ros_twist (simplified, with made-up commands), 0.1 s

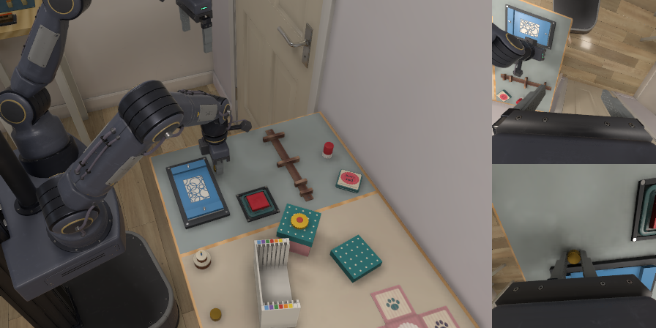R 462 -162 865, 0 0 -100, -24 -97 0, 25. L 521 20 1177, 0 0 -100, 0 100 0, 110. Base. Camera 101 -877 1794, 35 55 -76, 84 -54 0

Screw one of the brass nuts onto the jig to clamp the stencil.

right_twist: {linear: {x: 0.001, y: 0.002, z: 0.054}, angular: {x: 0.00, y: 0.00, z: 0.00}}
right_gripper: {position: 0.000}
left_twist: {linear: {x: 0.000, y: 0.000, z: 0.000}, angular: {x: 0.00, y: 0.00, z: 0.00}}
left_gripper: {position: 0.110}
cmd_vel: {linear: {x: 0.000, y: 0.000}, angular: {z: 0.00}}
